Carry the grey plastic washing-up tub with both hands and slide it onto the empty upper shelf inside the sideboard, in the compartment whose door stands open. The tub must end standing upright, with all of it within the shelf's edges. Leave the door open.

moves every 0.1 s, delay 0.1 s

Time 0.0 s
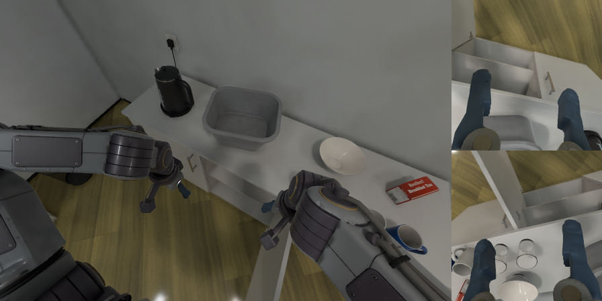C559 R535618268500600500414500551072e549540211 L464627291500600500414500551072e413553278

hold
B503503503
B512509510
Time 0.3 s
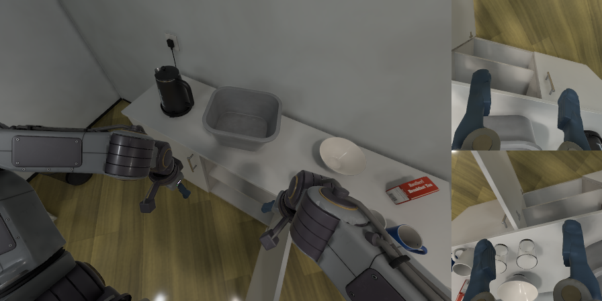C559 R535618268500600500414500551072e549540211 L464627291500600500414500551072e413553278

B524519520
B536528529
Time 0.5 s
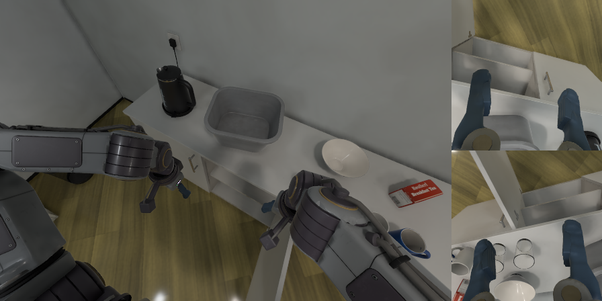C559 R535618268500600500414500551072e549539210 L464627291500600500414500551072e413553277

B543534535
B547538539
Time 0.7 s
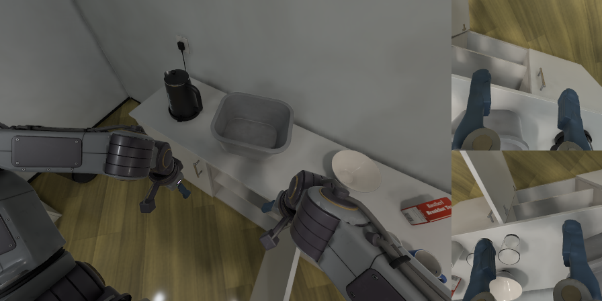C559 R535618268500600500414500551072e549539208 L464627291500600500414500551072e414553276

B548539540
B546536538
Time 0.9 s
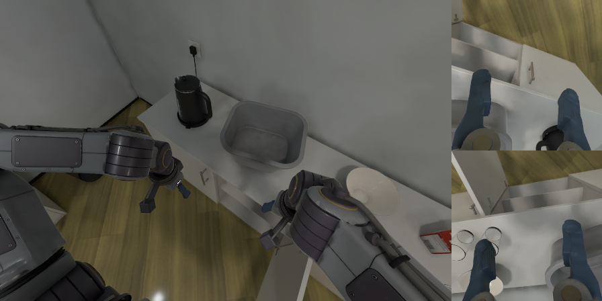C559 R536618268500600500414500551072e549539207 L464627291500600500414500551072e414553276

B539531532
B529523524
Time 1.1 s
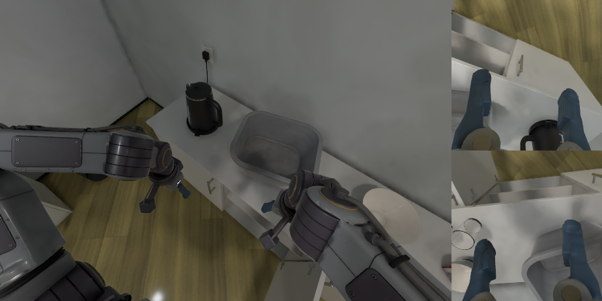C559 R535618268500600500414500551072e549540208 L464627291500600500414500551072e414553276

B517514515
hold
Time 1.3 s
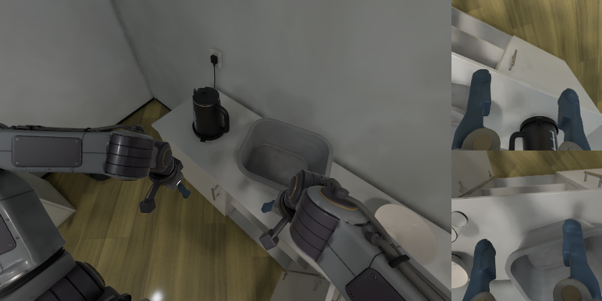C559 R535618268500600500414500551072e549540210 L464627291500600500414500551072e413553277

hold
hold
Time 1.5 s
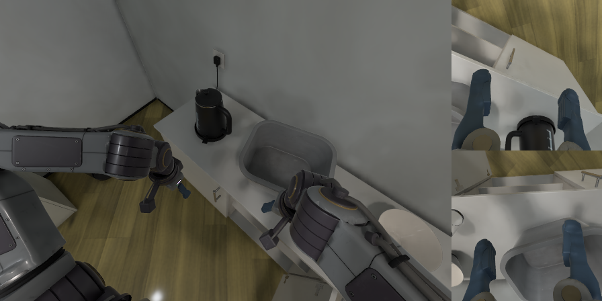C559 R535618268500600500414500551072e549540212 L464627291500600500414500551072e413553278

hold
hold
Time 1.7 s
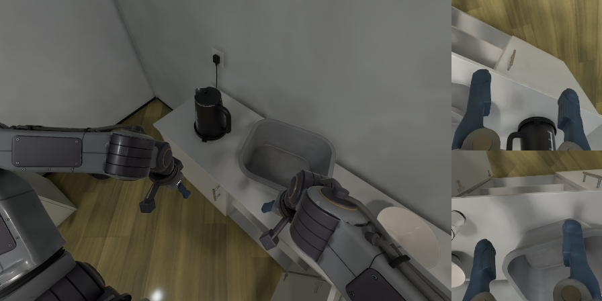C559 R535618268500600500414500551072e549539212 L464627291500600500414500551072e413553278

hold
hold
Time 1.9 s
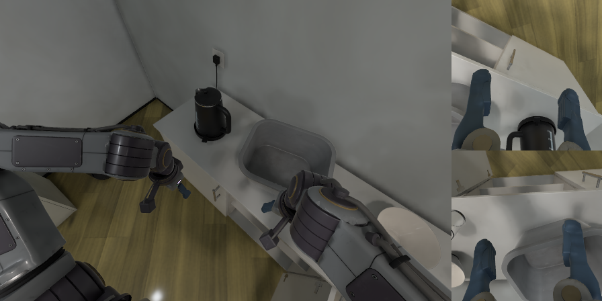C559 R535618268500600500414500551072e549540211 L464627291500600500414500551072e413553278

R506503503503500499500 L506502504503499498500
R512507506507501497497 L513505509506498496497
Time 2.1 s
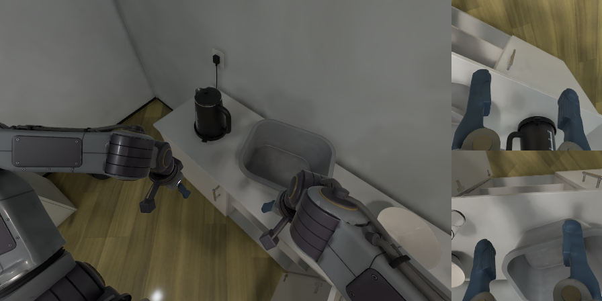C559 R535618268500600500414500551072e549539211 L464627291500600500414500551072e413553278

R521512510512502495500 L522509515511497493500
R527516513515502493496 L528511519514496491496
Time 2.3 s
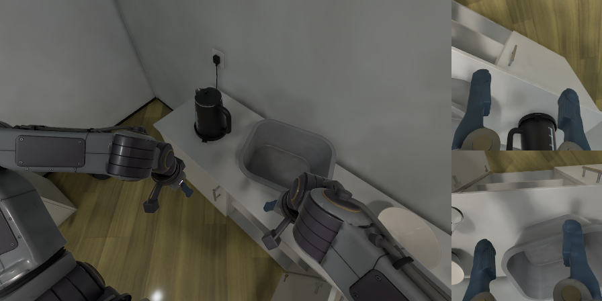C559 R538619269502600505414499551072e549540211 L467628293502600504413500550072e413553278

R531518516517502492500 L531512522516495489500
R533519517518502492500 L534512523517494488500
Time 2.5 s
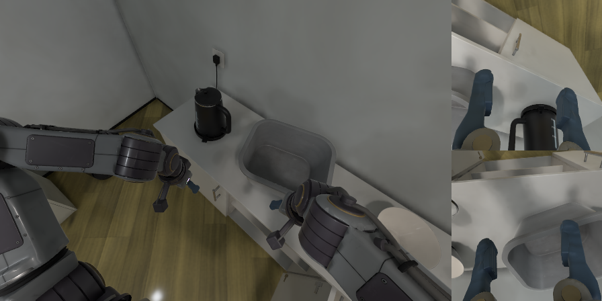C559 R543622272506599514415498552068e551540211 L472630296507599513412500548068e415553279

R534519517519502492500 L535512524518494488500
R534519517520503492497 L535512524518494488497
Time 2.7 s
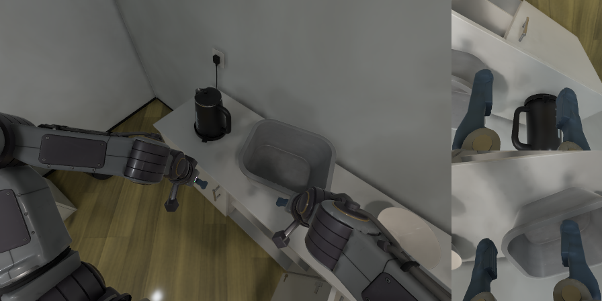C559 R548626275511597524415496553068e553541211 L477633300513597523411502545068e418554281

R534519517520503491500 L535512524518495488500
R534519517520503491500 L535512524518495488500
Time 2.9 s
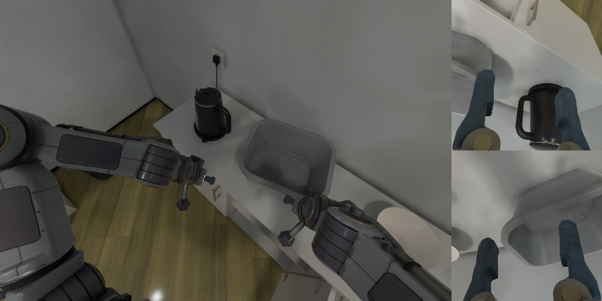C559 R554629278516593535416494554065e556542211 L483635305518593533409503542065e423554283

R534519516520502491500 L535512524519495488500
R535519516520502491497 L536512524519494488497e536514513
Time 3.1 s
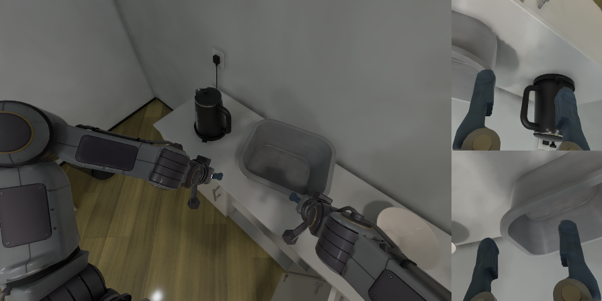C559 R560632281521587544417492555065e558544212 L489637309523587543408505539065e428555285

R535519516520502491500 L535512524519494487500
R534518517520503491500 L535512524518494487500
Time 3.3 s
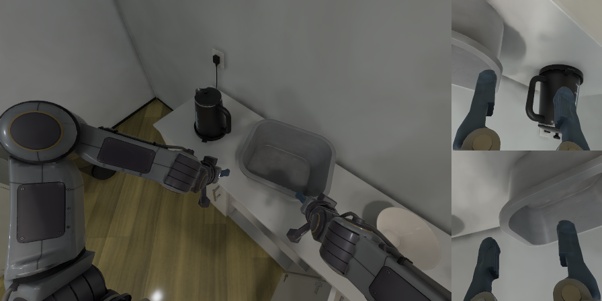C559 R566636284526580554417490555062e560546214 L495639313527580553407507537062e434557287

R534518516520503492500 L534512524518495488500
R534518516520503492497 L534512523518495488497
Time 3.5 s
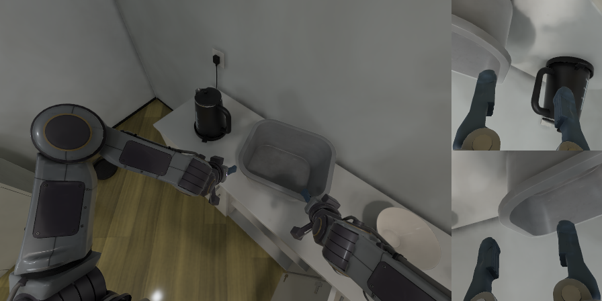C559 R572639287531572562417488555062e563550216 L501641317531572562407510534062e441560289

R532517515519502492500 L532511522517495489500
R529516513517502492500 L530510520516495490500
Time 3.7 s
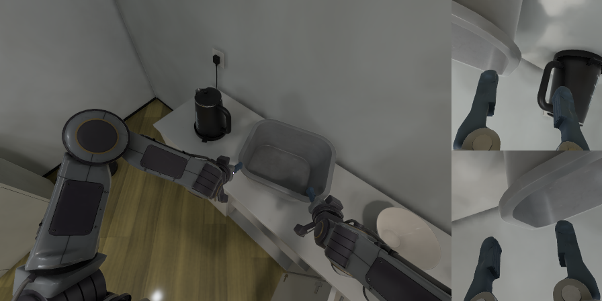C559 R577642289535563569418485555059e566555218 L507644321533563570406513533059e448564290

R523513510513502494500 L523507516513496492500
R517509507510501496500 L517505511510498494500
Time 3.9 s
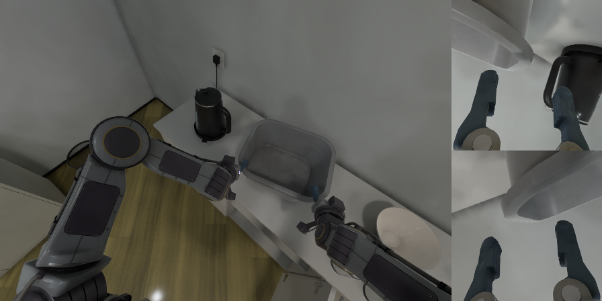C559 R582644292538554575417484554059e568560220 L512645325534555576406515531059e455568290

R510505505 L510503506506499496500
R504502502503500499500
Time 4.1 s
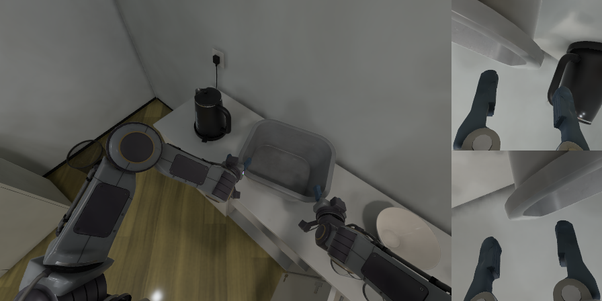C559 R585646293540549577418483554059e569563222 L515646326535549580406517531059e459571290

hold
hold
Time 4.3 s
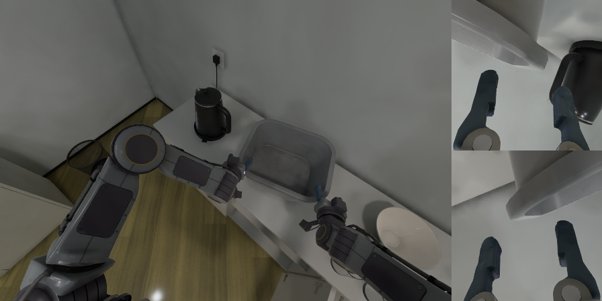C559 R586646293540548578417482554059e570564222 L515646327535548580406517531059e460573290

hold
R504507506 L502506507
R508514512 L504513514
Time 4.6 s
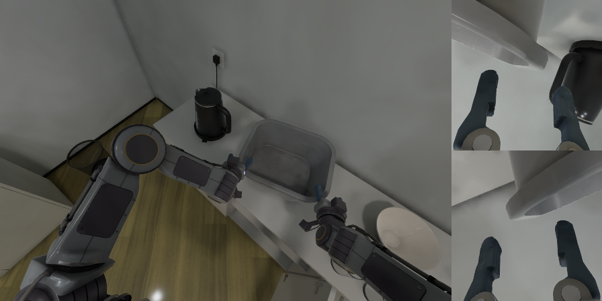C559 R586646293540548578418482554059e570564222 L515646327535548580406517531059e460573290

R511521517500500499500 L506520520
R512522519500500499491 L507522521500500500491
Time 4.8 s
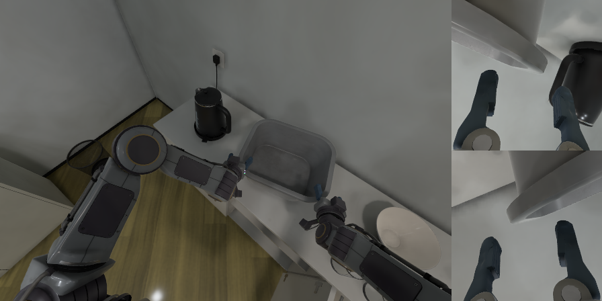C559 R587648295541548578418482554059e570566223 L516648329535548581406517531059e461574290

R511522517 L506521519
R510518515 L505518517
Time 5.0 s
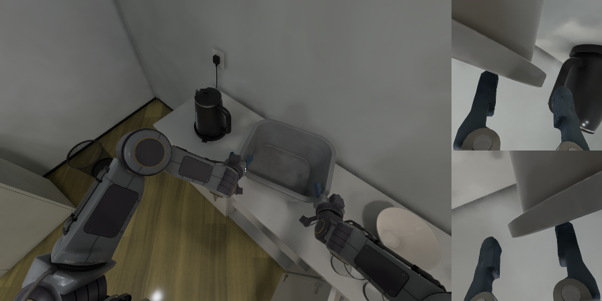C559 R589652298541548578417483554059e570571225 L517652333535548581406517530059e462576290

R506512510 L503511511
L502506505
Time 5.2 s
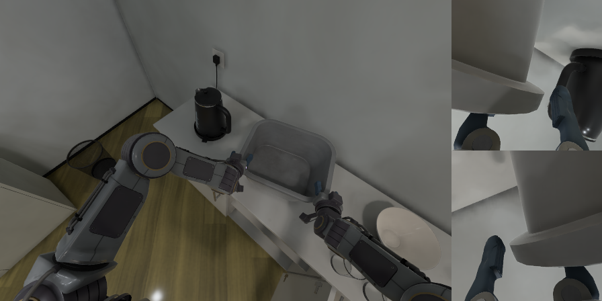C559 R591655301541548578418483554050e569575227 L518655336535548581406517530051e463579291

hold
R500500500500500500460 L500501500500500500460
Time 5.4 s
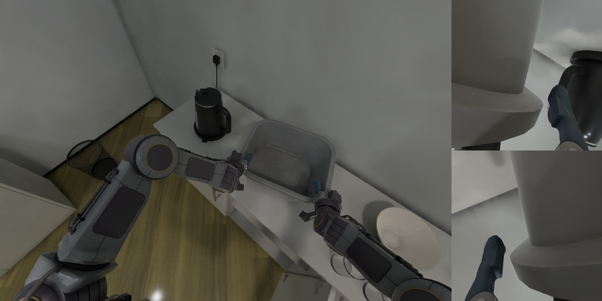C559 R592657302541548578417483554050e569577228 L519657337535548581406517530050e464580291

R500500500500500500460 L500500500500500500460
R500500500500500500460 L500500500500500500460
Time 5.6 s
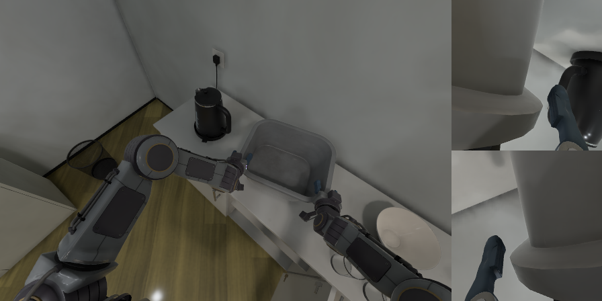C559 R592657302541548578417483554050e569577228 L519657337535548581406517531046e464580291

R500500500500500500460 L500500500500500500462
R500500500500500500461
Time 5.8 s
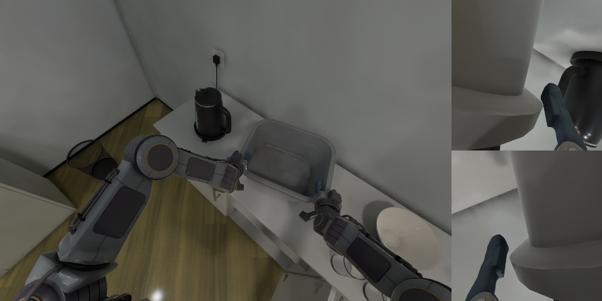C559 R592657302541548578417483554039e569577228 L519657337535548581406517531030e464580291

hold
hold
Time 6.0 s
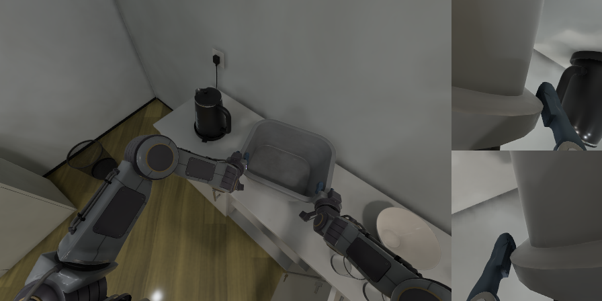C559 R592657302541548578417483554022e569577228 L518657337535548581406517530022e464580291

R500500500
hold
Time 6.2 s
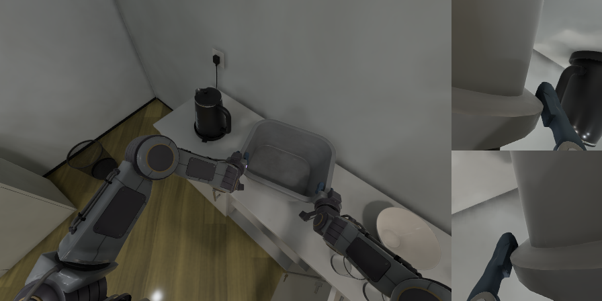C559 R592657302542548577418483554021e569577228 L518657337534548581406517529021e464580290

hold
hold
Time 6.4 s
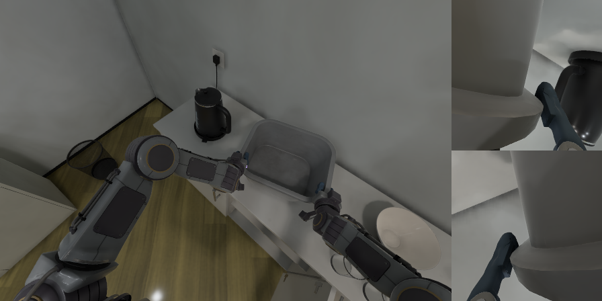C559 R592657302542548577418483555020e569577228 L518657337533548581406517529020e464581290

hold
hold
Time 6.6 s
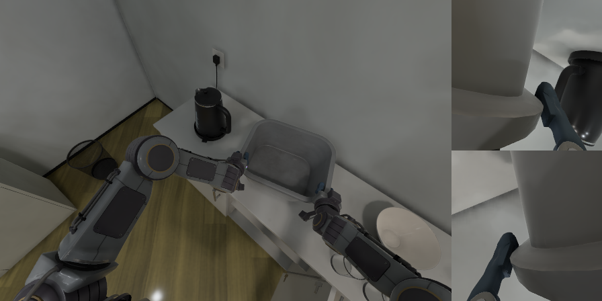C559 R592657302542548577418483555019e569577228 L518657337533548581406517528020e464581290

hold
L501500498
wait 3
R500491500 L501491499
R500481500501498500500 L501481499
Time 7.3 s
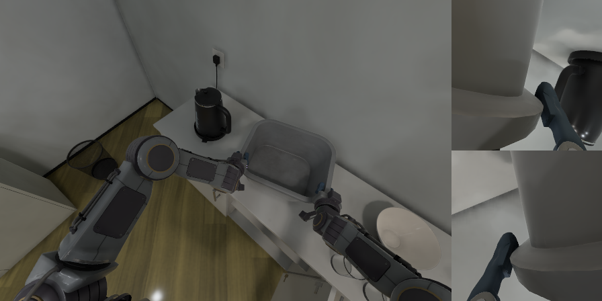C559 R592657302542548577418483555019e569577228 L518657337533548581406517528020e464581290

R500468500 L501468499
R499461501 L501461499502503499500
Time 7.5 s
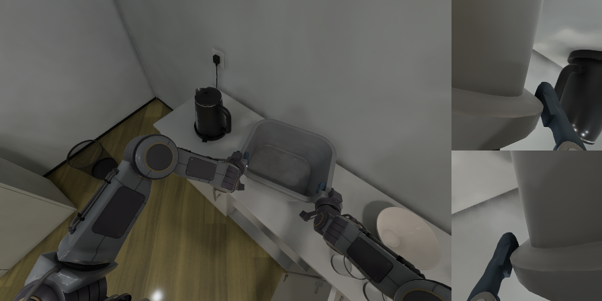C559 R592655302542549577418483555019e569575227 L518655337533549581406517528020e464579291

R498457497502498499500 L499458495
R495457491 L497457490
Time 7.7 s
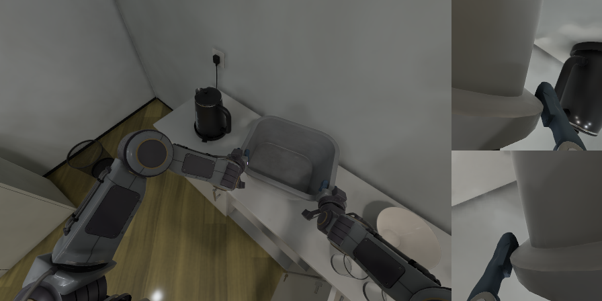C559 R592649302542548577418483555019e569570225 L518649337533549581406517528020e462575290

R492459485502498499500 L494460483502503498500
R490464481 L492464480e483476495
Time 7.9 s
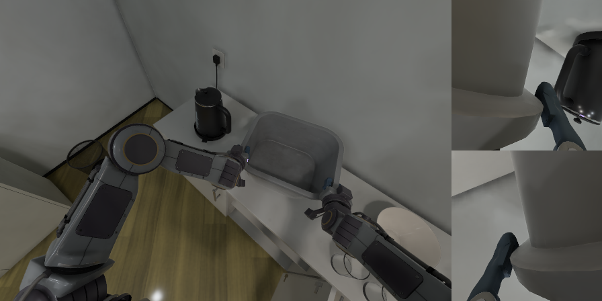C559 R591642300542548577418483555019e569564223 L517641335533548581406517528020e460570289

R491471482502498499500 L492471481e485481496
R493479486 L494479485e488487497
